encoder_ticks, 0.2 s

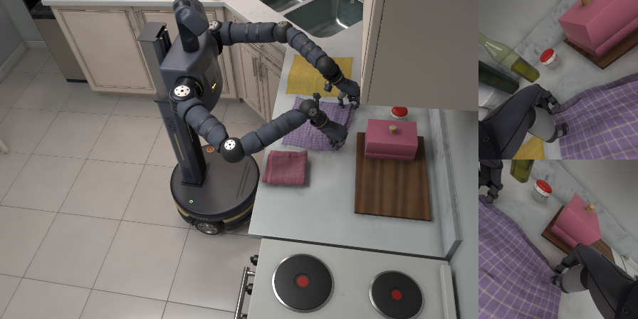R joints 83 42 -71 82 -120 73 -142, 681 -240 925, 1 0 -100, 100 2 1, 0, tips 14 38 125, 18 50 125, 6 45 63, -10 43 56, -22 42 51. L joints 96 3 -92 54 64 -70 57, 713 -21 926, 1 0 -100, -100 -2 -1, 20, tips 15 -22 124, 15 -71 125, 7 -43 74, -10 -40 66, -22 -39 60. Torso joints 574. Base. Camera 710 -1360 2196, -24 60 -77, 96 24 -11
2994,2524,1236,2985,681,2879,434,0,14,38,125,18,50,125,6,45,63,-10,43,56,-22,42,51,3135,2082,1006,2667,2782,1251,2701,20,15,-22,124,15,-71,125,7,-43,74,-10,-40,66,-22,-39,60,574,0,0,2048

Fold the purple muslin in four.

2989,2523,1233,2980,679,2873,433,0,17,62,115,21,27,115,6,44,63,-10,43,56,-22,41,51,3127,2078,1004,2658,2778,1258,2699,21,15,-22,124,15,-72,125,6,-43,74,-10,-40,66,-21,-39,60,574,0,0,2048
